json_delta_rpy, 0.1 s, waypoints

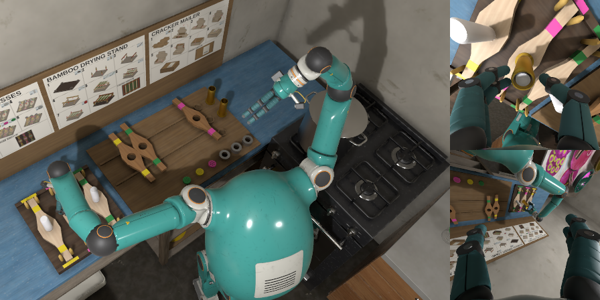R 182 37 636, 0 67 -75, -64 58 51, 126, tips 0 -75 146, 12 74 147, -12 74 147. L 281 633 121, -1 2 -100, 85 -52 -1, 47, tips 0 32 145, 12 -32 146, -12 -31 147. Base. Camera -487 497 1600, 48 -28 -83, -32 -94 13

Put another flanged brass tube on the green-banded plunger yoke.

{"right": {"position": {"x": 0.3, "y": -0.5, "z": -0.4}, "index": {"index_x": 0.0, "index_y": -0.1, "index_z": 0.0}, "middle": {"middle_x": 0.0, "middle_y": -0.1, "middle_z": 0.0}}, "left": {"position": {"x": 0.5, "y": -0.2, "z": 0.8}, "grip": 0.40, "thumb": {"thumb_x": 0.0, "thumb_y": 1.3, "thumb_z": -0.1}, "index": {"index_x": 0.0, "index_y": -1.3, "index_z": -0.1}, "middle": {"middle_x": 0.0, "middle_y": -1.4, "middle_z": -0.1}}}
